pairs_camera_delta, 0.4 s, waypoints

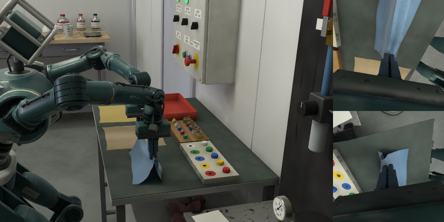R -47 151 1279, -2 94 34, -97 7 -25, 2. L -98 84 1449, -1 94 34, -97 7 -24, 2. Base. Camera 679, 1 -94 -34

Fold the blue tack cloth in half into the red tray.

R: position x=+0 y=-37 z=-14 grip=+1 | L: position x=+0 y=-36 z=-13 grip=+1 | base forward=+0 left=+0 turn_left=+0.0
